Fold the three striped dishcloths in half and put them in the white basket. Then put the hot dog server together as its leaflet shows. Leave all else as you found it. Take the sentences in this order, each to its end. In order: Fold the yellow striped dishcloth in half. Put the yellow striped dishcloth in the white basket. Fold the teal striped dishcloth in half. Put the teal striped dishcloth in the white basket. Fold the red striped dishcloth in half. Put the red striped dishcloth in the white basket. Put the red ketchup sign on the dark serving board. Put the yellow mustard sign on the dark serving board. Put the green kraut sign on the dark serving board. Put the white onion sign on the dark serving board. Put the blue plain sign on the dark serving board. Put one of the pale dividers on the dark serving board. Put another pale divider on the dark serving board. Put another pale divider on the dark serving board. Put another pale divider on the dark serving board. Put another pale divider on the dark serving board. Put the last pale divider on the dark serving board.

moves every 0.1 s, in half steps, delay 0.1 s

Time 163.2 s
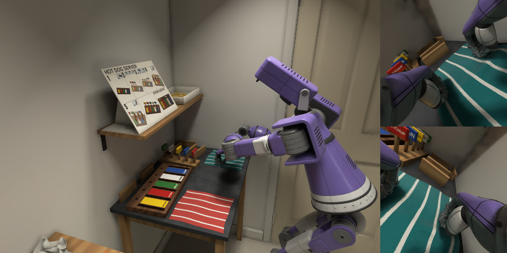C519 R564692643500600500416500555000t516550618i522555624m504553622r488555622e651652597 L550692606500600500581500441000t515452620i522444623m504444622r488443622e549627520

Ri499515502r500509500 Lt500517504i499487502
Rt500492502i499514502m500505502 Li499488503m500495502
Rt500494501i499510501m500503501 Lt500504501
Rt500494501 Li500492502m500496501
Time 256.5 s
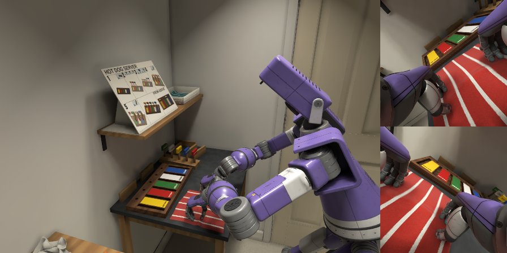C519 R518692518499600500407499538023t515523624i522565626m504557625r487554622e601645555 L502692480499600501593501462025t515477624i521433626m504443625r488445622e532623397

Rm500495500r500494500 Li500503500m500505500r500506500
Rm500494500 Lm500505500r500506500
Rm500494500 Li500503499m500504500
Rt500504500i499495499m500499499r500503499 Lm500505500
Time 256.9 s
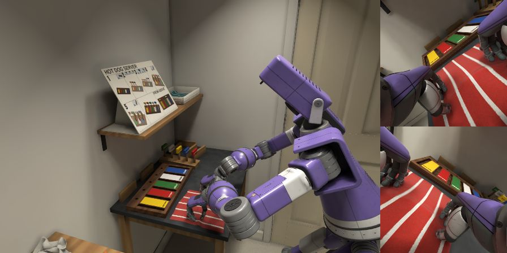C519 R518692518499600500407499538020t515523624i522565626m504552626r487548622e601645555 L502692480499600501593501462022t515477624i521432626m504448625r488451622e532623397

Rt500509499i499495499m501498498r500503500 Lt501495500i500506499m500500499r500495499
Rt500513497i500493498m501496497r500502500 Lt501491499i500509499m500500499
R504510500t500513497i500493498r500499500 Lt501488498i500510498m500501499r500496500
Rm500497499 Lt500490498i499511497m500503499r500500501
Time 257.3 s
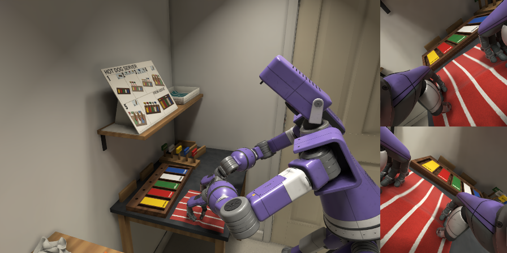C519 R518692518500600500407500538007t515533623i521560625m504549624r487550622e601645555 L502692480499600501593501462014t516471624i521433626m504451624r488449621e532623397

Rm500498500 Li499511498r500502500
Rm500497500r500499500 Lm500503500
Lt500498500r500502500
R504510498t500503500i500498500r500499500 Lt500497500i500509498m500502500r500502500
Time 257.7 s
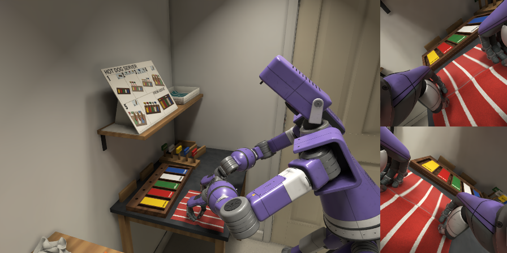C519 R518692518500600500407500538000t515537622i521554624m504548624r487549622e601645555 L502692480499600501593501462003t516464622i521437626m504454624r488450621e532623397

Rm500497500r500499500 Li500510498m500502500r500503500
R504508498t500502500i500498500r500499500 Lt500496499i500510497
R500500500500500500500t499498502i500501502m500502501 L500500500500500500500i500510497
Rt499499502i500500502 Lt500496499
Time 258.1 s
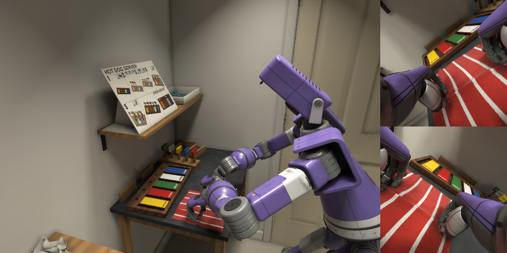C519 R518692518500600501407500538000t516539622i521552624m504546625r487548622e601645555 L502692480500600501593501462000t516463622i521443625m504455625r488453622e532624397

Rt500500502i500498501
Rt500503501i500496500
Rt500504500i500495499 Li500501500
Rt500506500 Lt500498499
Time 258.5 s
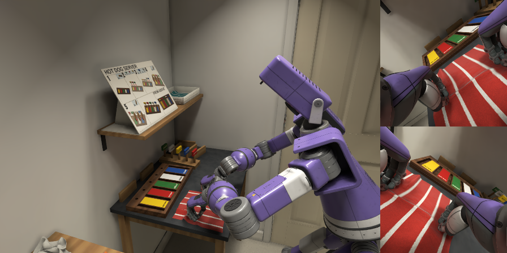C519 R518692518500600500407500538000t515538625i521550626m504549625r487547622e601645555 L502692480499600501593501462000t516461622i521448623m504455625r488453622e532623397

R500500500t500507500 L500498500t499503502i500497502m500498500
R502498499t500508499 L502494499t499501503i500500502m500498501
R503494501t500506498 L502490499t499500502i500501501
R503488501t501509497i499494498m500497499 L503488501499500498500t500496501i500505500
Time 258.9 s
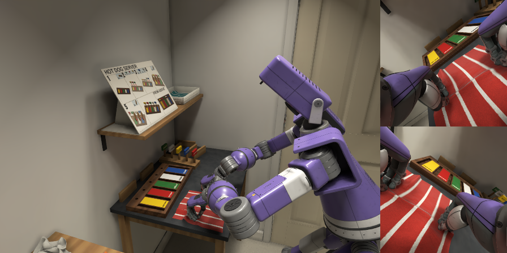C519 R518691518500600500407500538000t514541626i521550626m504549626r487547622e601645556 L502691480499600501593501462000t515463624i521447626m504453625r488453622e532623396

R502486499t502513495i499492497m500496498 L504488500t500494500i500505499
R504488498 L504490500t500494500i500505499
R502492499497500499500 L502492499t500493499
R500494500 L502494499t500497499i499500500m500497499r500496500
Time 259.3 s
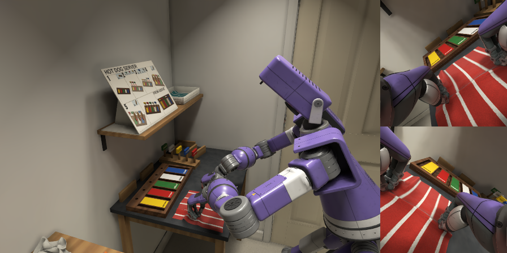C519 R519689518500600500407500538000t514542625i521550626m504548625r487547622e601644556 L503688480500600501593500462000t515460626i522450626m504453626r488453622e531622396

R500496500500500500500 L500496500i499500500
Rt501503499i500499499m500502500r500504500
Lt501496499i500502499
Rt501503499r500503500 Lt501495499
